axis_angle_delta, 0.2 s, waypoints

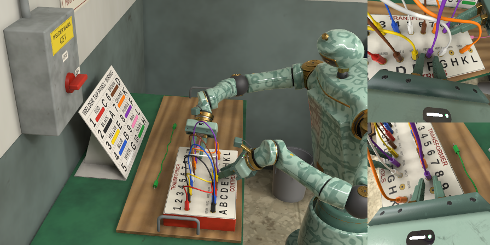R 669 28 87, 33 65 -69, 90 -44 2, 22. L 608 156 86, 60 -49 -62, -62 -78 2, 22. Base. Camera 999 1415 993, -18 -86 -48, -98 19 1

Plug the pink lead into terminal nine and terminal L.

right position: -1.5 -3.1 1.8; rotation: -0.82 -0.47 -0.33 0.9; gripper: 2.1
left position: -2.3 0.7 1.8; rotation: -0.61 -0.74 0.29 0.2
base: 0.0 0.1 0.0
